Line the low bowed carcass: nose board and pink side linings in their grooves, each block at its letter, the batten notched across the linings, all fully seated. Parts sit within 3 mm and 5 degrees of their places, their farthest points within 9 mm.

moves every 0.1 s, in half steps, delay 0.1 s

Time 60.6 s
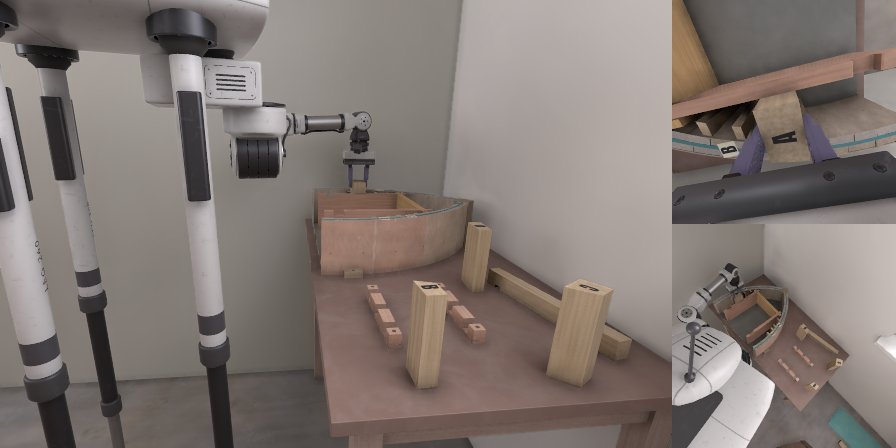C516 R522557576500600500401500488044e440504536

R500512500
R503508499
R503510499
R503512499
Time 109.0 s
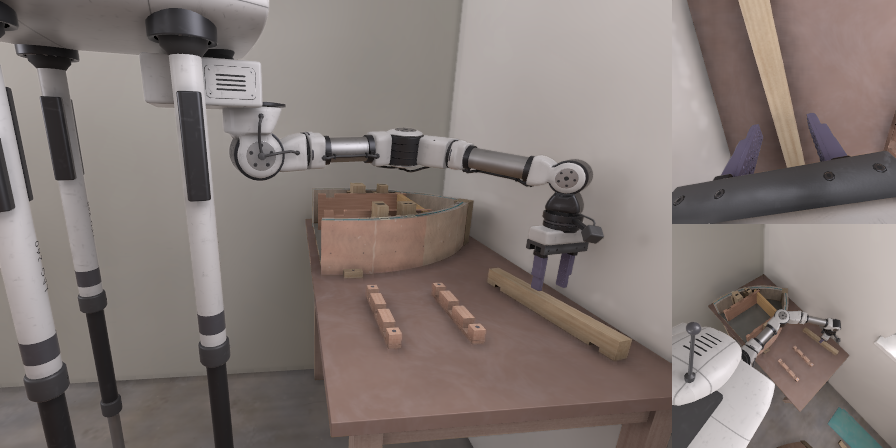C516 R616584421501600500404501471056e543515475

R500540500
R501524498
hold
R500502500
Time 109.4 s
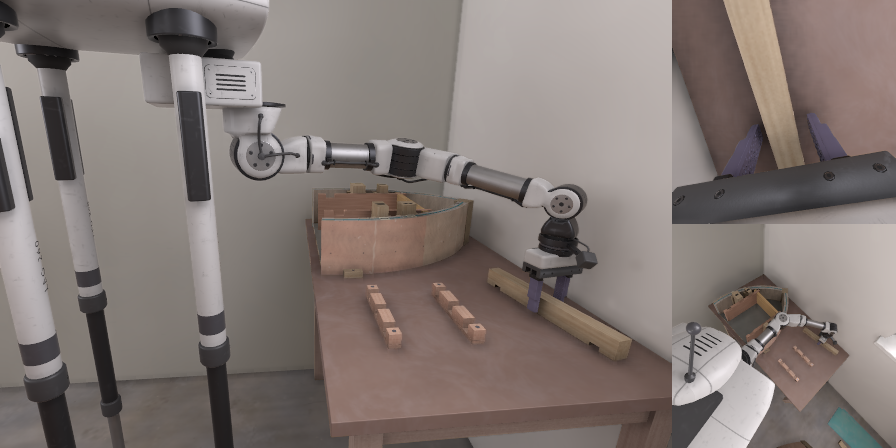C516 R616594421501600500404501471056e543520474

R500498500500500500460
R500500500500500500460
R500500500500500500460
R500500500500500500460
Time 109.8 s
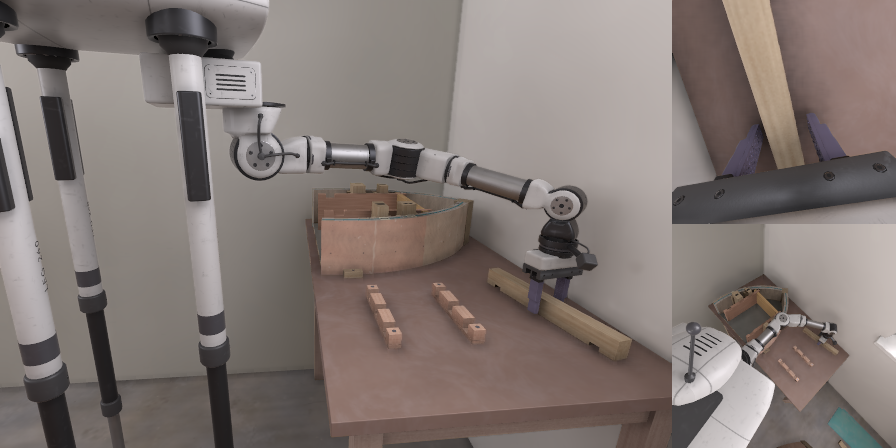C516 R616595421501600500404501472047e543521474

R500500500500500500460
hold
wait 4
R500488500
R500474500
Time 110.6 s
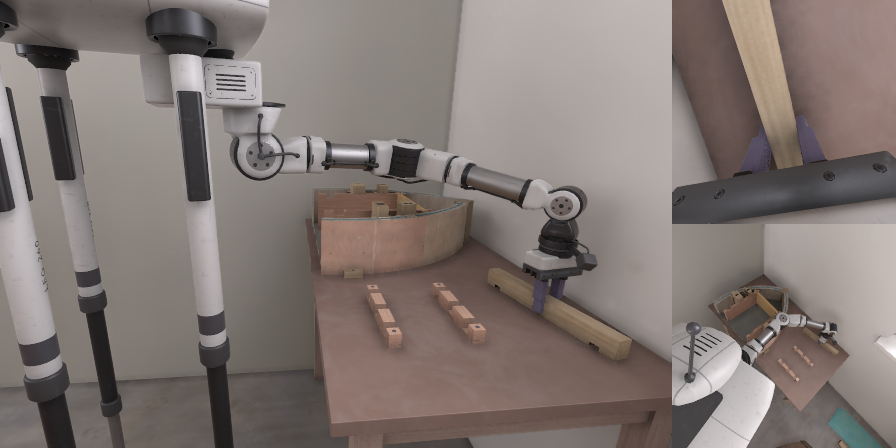C516 R616595421501600500404501472029e543521474

R500450500
R500430500
R499408502
R501394503
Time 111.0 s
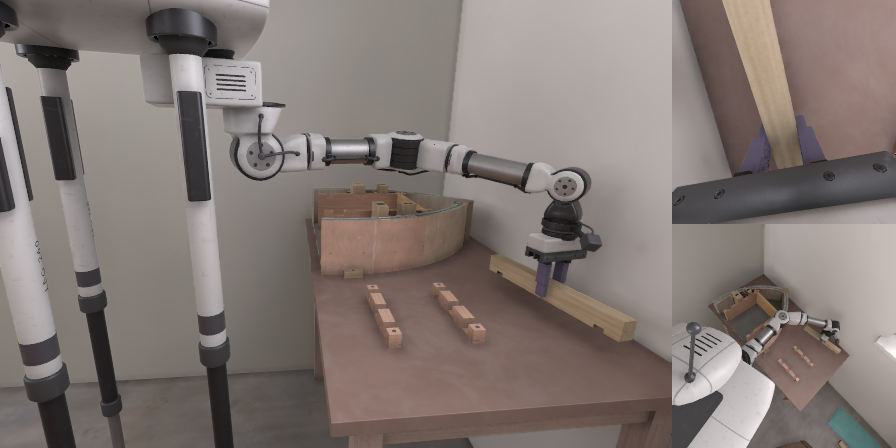C516 R616583421501600500404501472029e543516475

R500388500
R500388500
R499390502
R498396504
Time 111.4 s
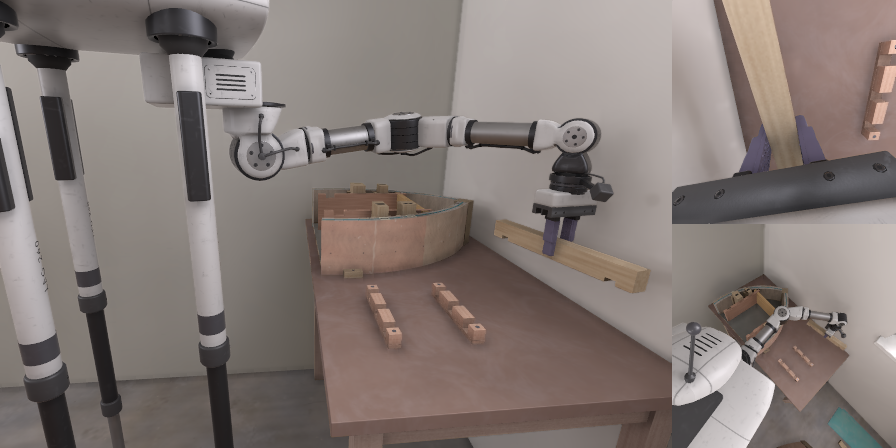C516 R616559421501600500404501471029e542504475

R485414515
R468434530
R446458553502500501500
R429476568
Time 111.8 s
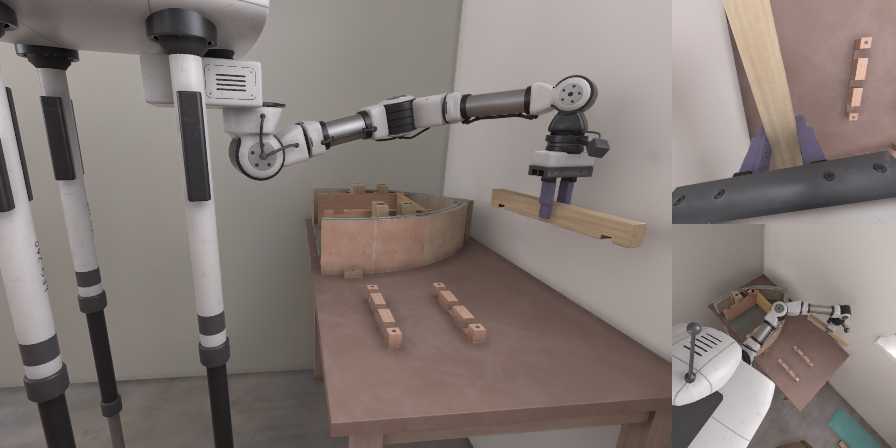C516 R611543426501600500404501471029e539495478

R421490576500500500500
R419496577
R416500578
R416500578499502502500
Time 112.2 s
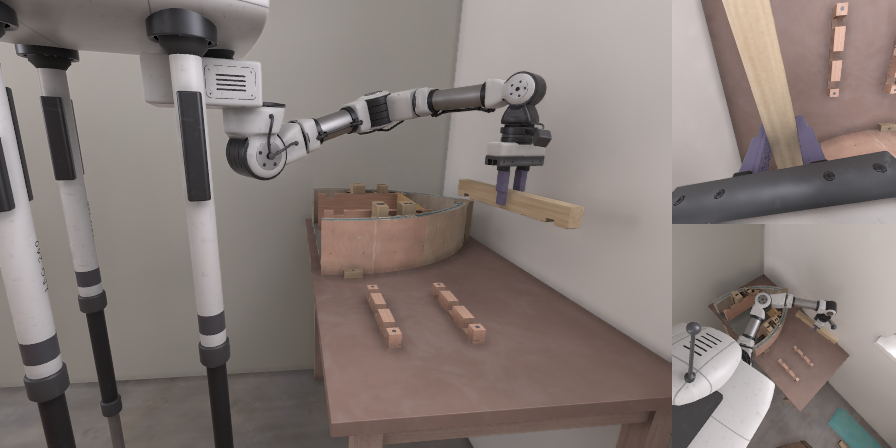C516 R594541441502600500404502472029e527491499

R419500577499504502500
R419500577501504503500
R419500577502504501500
R419500577500504500500
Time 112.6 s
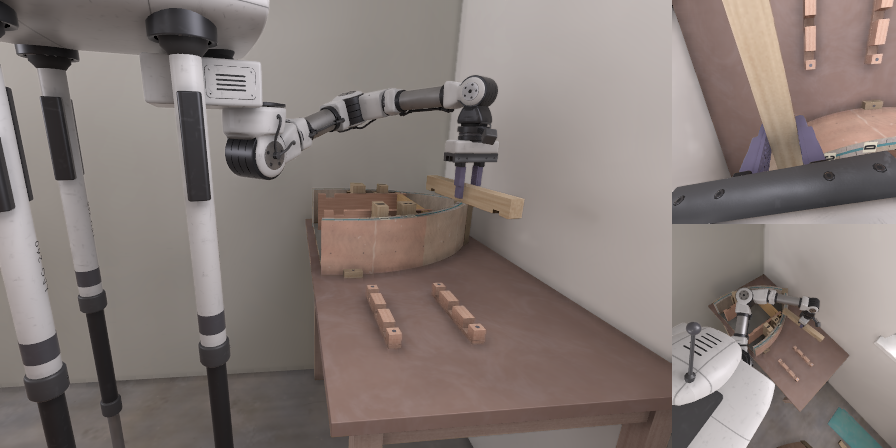C516 R577541458501600501403501474029e510490516

R419500577499504502500
R419500577499504502500
R419500577499504502500
R419500577499504502500
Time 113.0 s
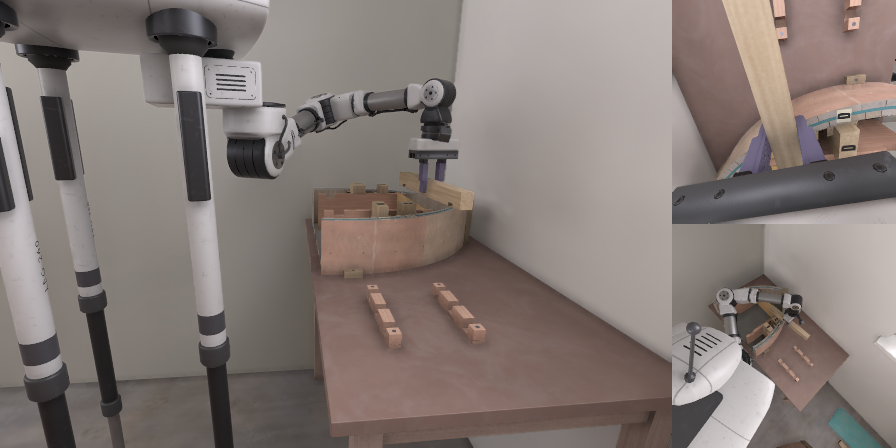C516 R560541474501600500403501477029e490491528

R419500577500506500500
R419500577
R419500577499504502500
R421500578499504502500
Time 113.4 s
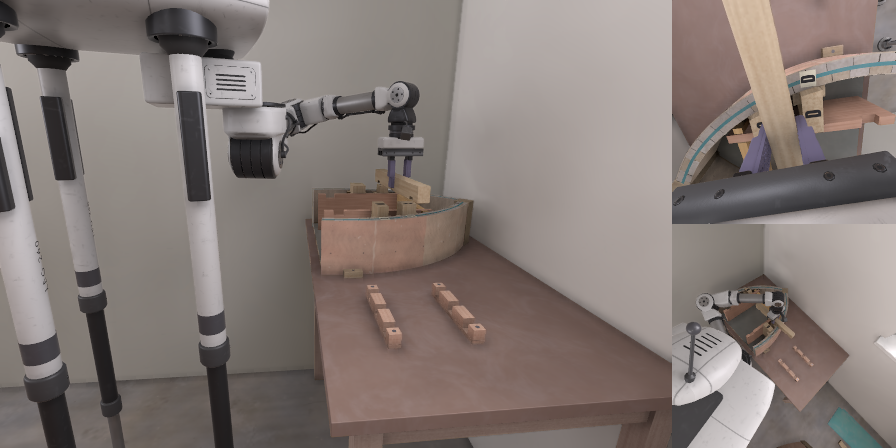C516 R542541490501600500402501480029e467495536

R421500578500504500500e384506498
R419500577502504501500e382490486
R419498575501504503500e388500482
R421500576499504502500e397510477
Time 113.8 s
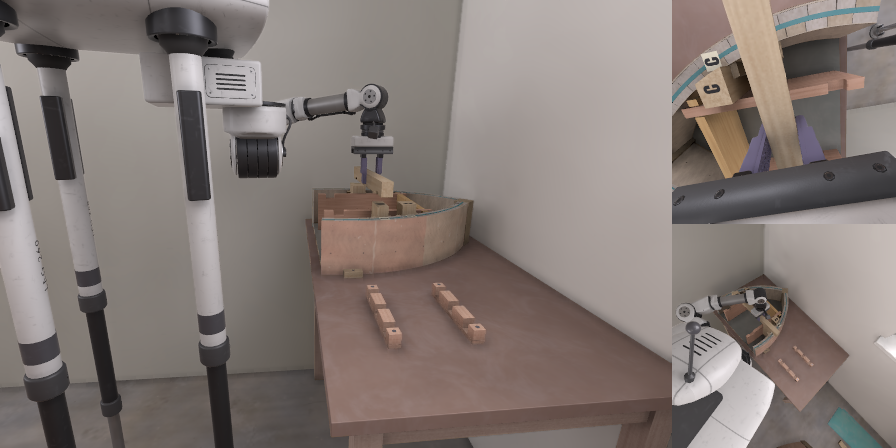C516 R525541507501600500401501484029e442497535

R421502576500504500500e395494466
R421504576500504500500e401494462
R426514569e419514467
R436528560500502500500e435532473
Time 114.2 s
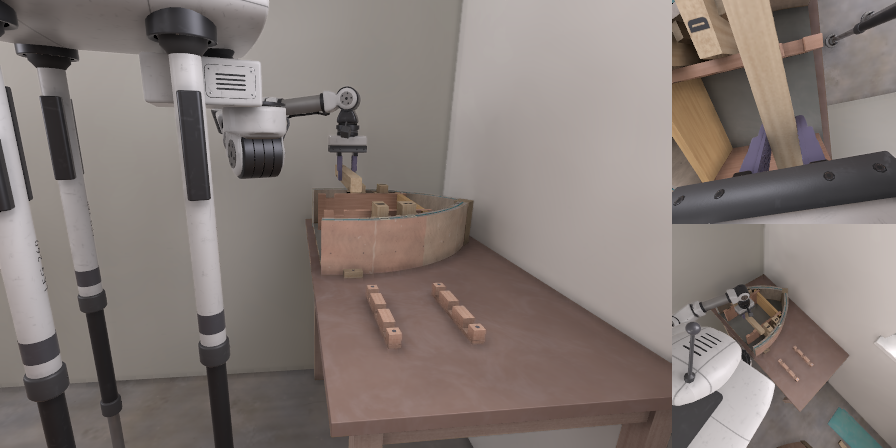C516 R508542523501600499401500487029e420497529

R460548540
R482560517
R497552503
R502534501
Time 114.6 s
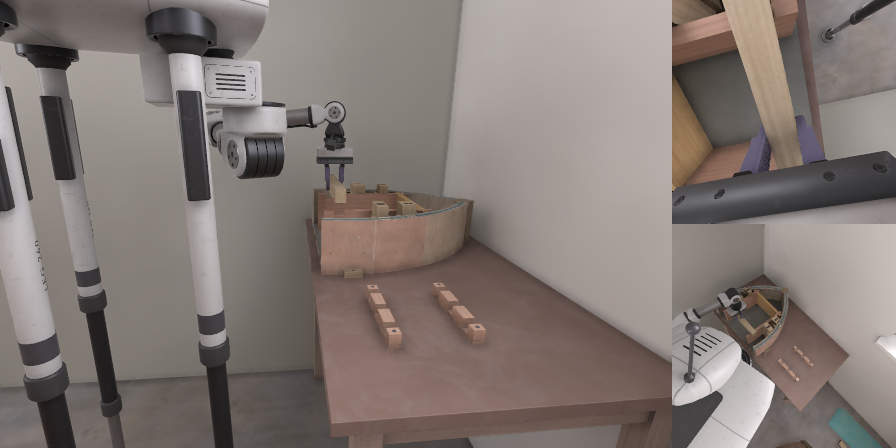C516 R500553530500600499401500487029e410505525

R500516500
hold
hold
hold
R503504499
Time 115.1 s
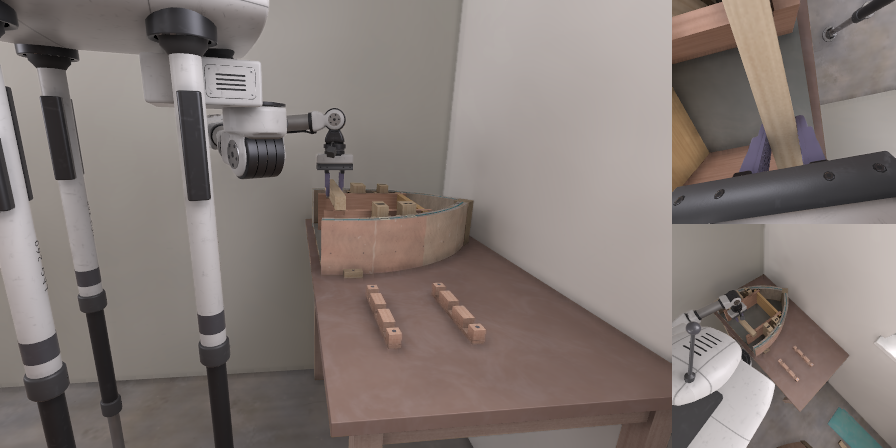C516 R500556530500600500401500487029e410507525

R503508499
R501512498
R500512500
R500512500
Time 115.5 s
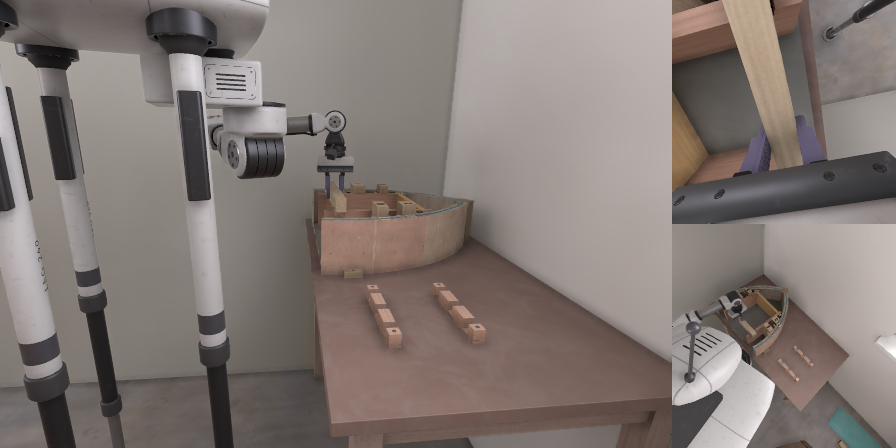C516 R500558530500600500401500487029e410508525

R500512500
R501512498
R500516500
R500516500499500502500
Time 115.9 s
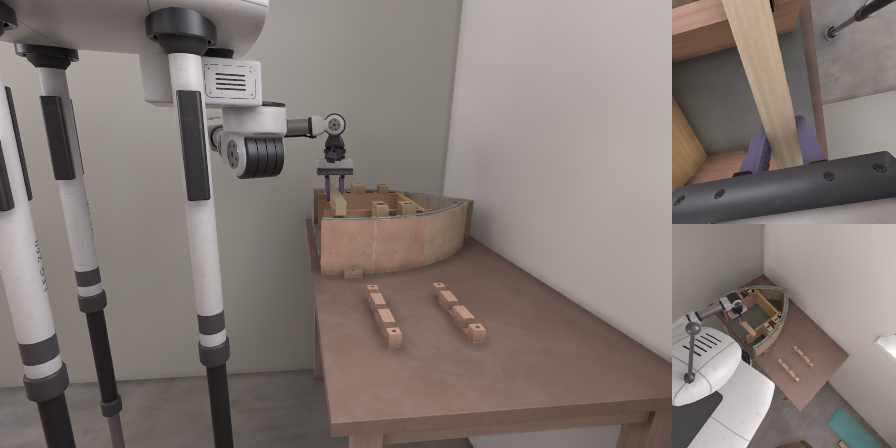C516 R500560530501600500401501487030e410509525

R500514500
R500516500
R500518500
R501516498
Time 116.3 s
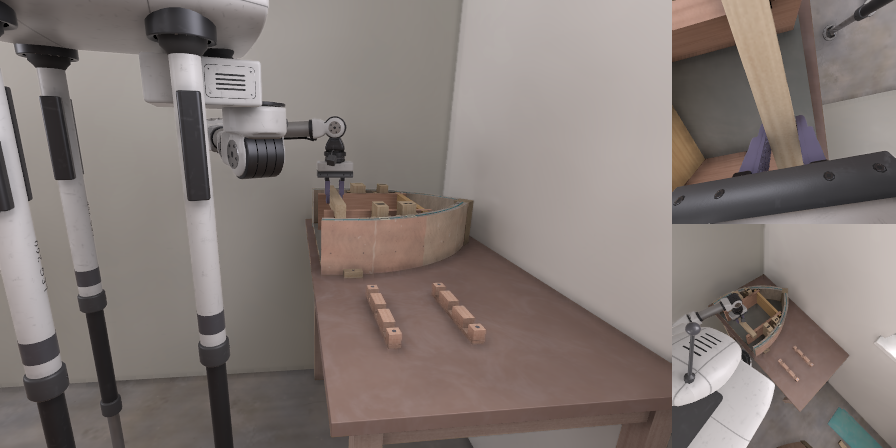C516 R500562530500600500401500488030e410510526

R501514498
R501516498
R500516500
R500516500
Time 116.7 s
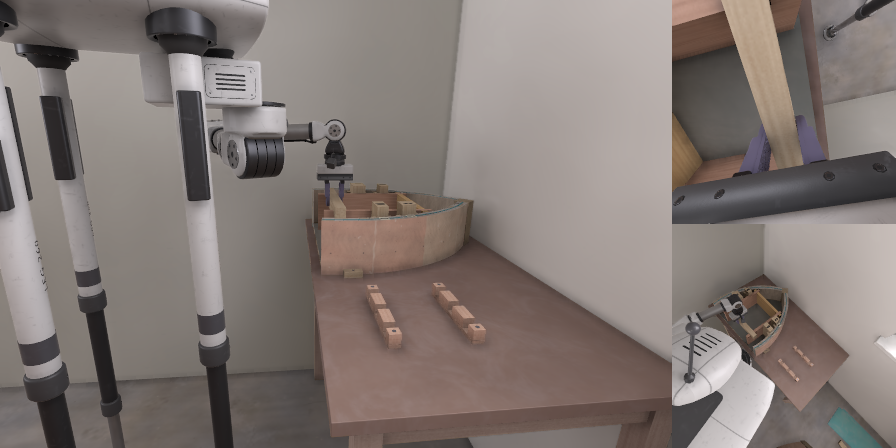C516 R500564530500600500401500488030e410511526

R500516500
R500518500
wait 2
R500510500
R500504500500500500524
R500502500
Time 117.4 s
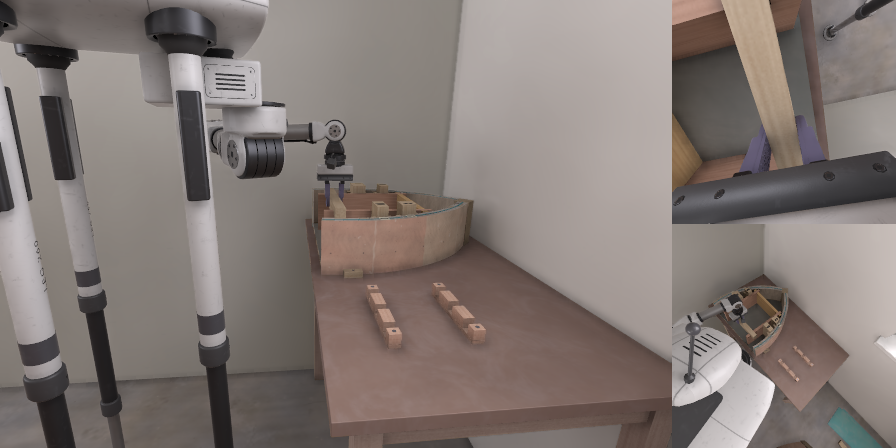C516 R500564530500600500401500488029e410511526

hold
hold
hold
hold
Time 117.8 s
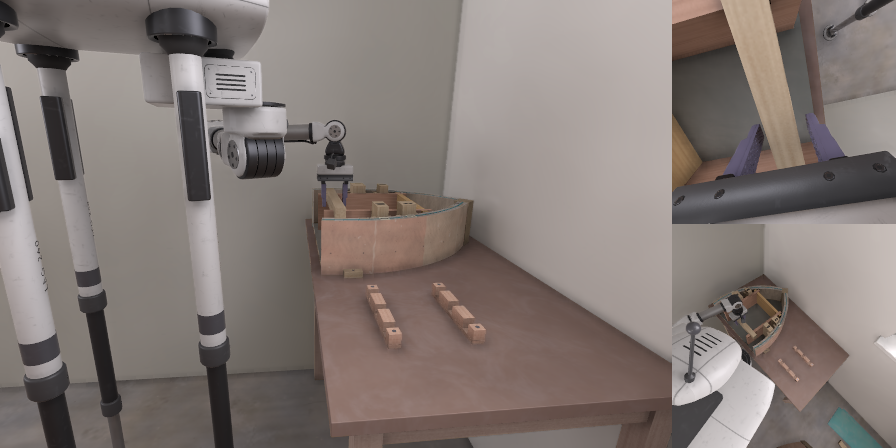C516 R500564530500600500401500488053e410511526

R500496500
R500484500
R500466500
R500436500
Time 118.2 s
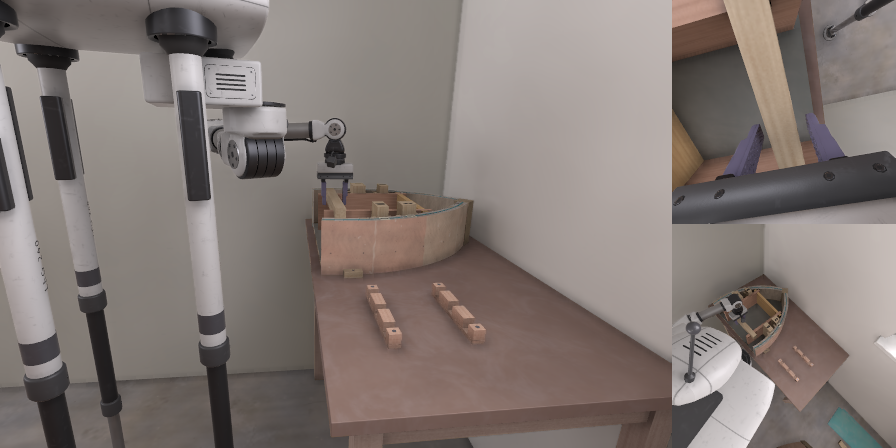C516 R500562530500600500401500488053e410510526

R500410500
R500396500
R498392499e505418483
R499392502e505408476
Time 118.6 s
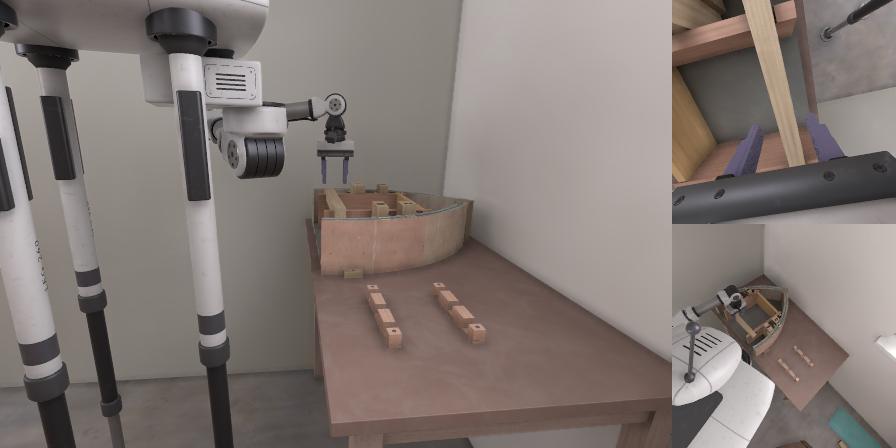C516 R500543530500600500401500488053e411501525

R500398500
R500424500
R499452502
R499476502
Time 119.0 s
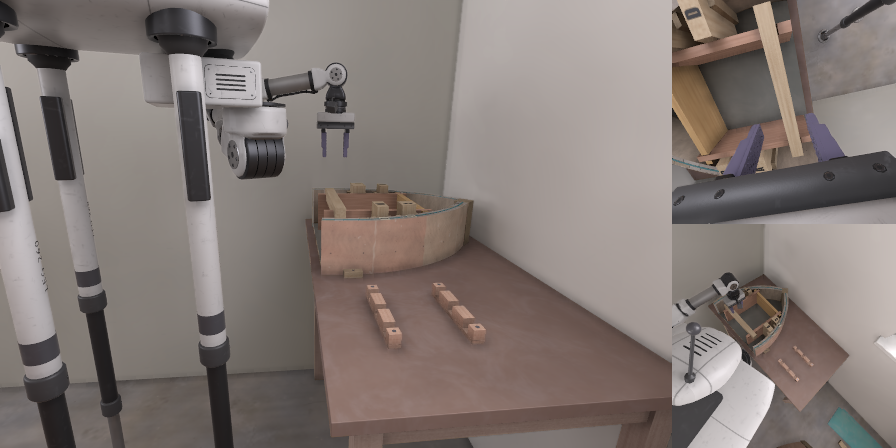C516 R500524530500600500401500488053e412487521

hold
hold
hold
hold
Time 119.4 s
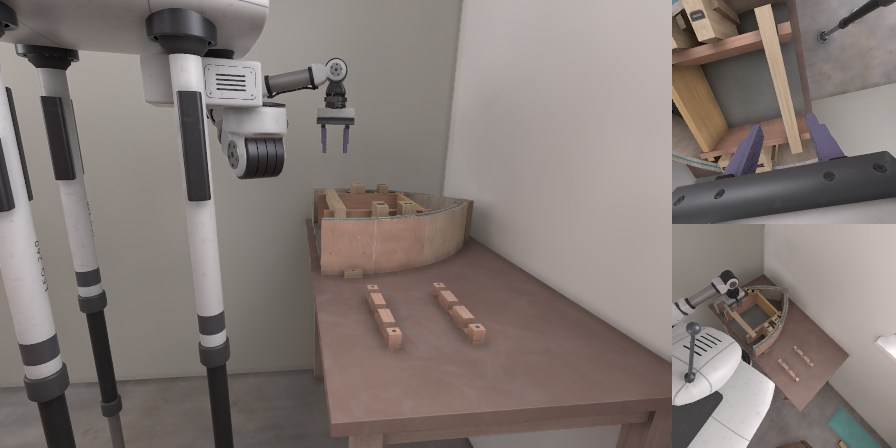C516 R500522530500600500401500488053e412486521

hold
hold
hold
hold
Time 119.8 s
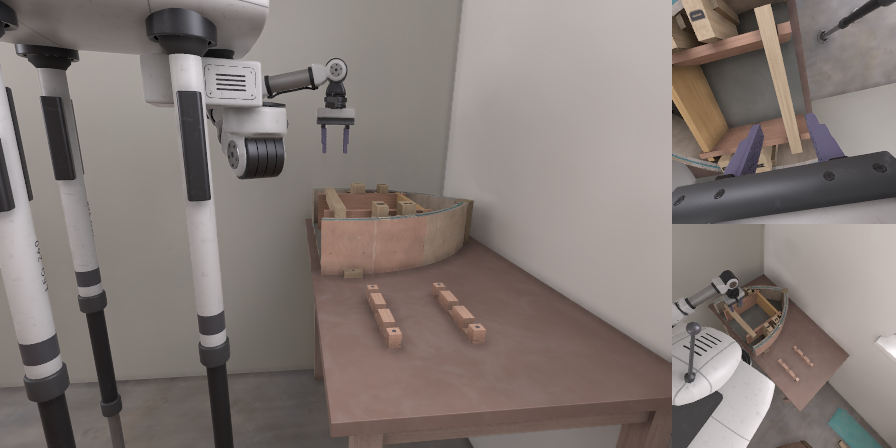C516 R500522530500600500401500488053e412486521

hold
hold
hold
hold
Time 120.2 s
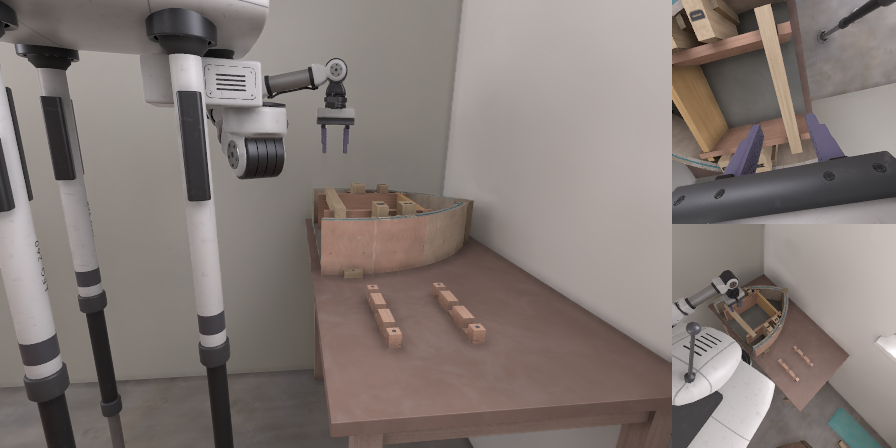C516 R500522530500600500401500488053e412486521

done
